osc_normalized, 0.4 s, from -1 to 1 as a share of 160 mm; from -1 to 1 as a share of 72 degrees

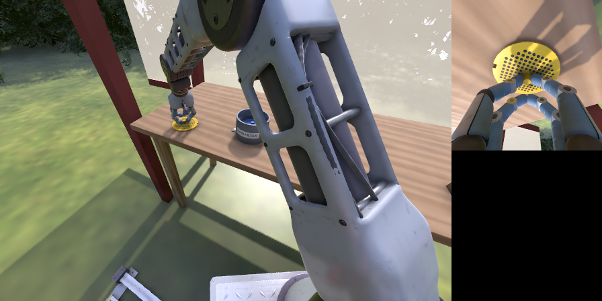R 968 340 29, 36 13 -92, -34 94 0, 9, tips 18 -12 146, 18 13 146, -18 6 144, -18 -6 144. Base. Head -3 42. Camera 333 186 394, 74 -4 -67, -5 -100 0

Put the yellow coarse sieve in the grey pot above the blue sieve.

[0.000, -0.001, 0.227, 0.000, 0.000, 0.000, 1.00, 0.000, 0.006, 0.005, 0.000, -0.008, -0.006, 0.000, -0.009, 0.001, 0.000, 0.008, 0.001, 0.000, 0.000, 0.000, 0.000, 0.000]
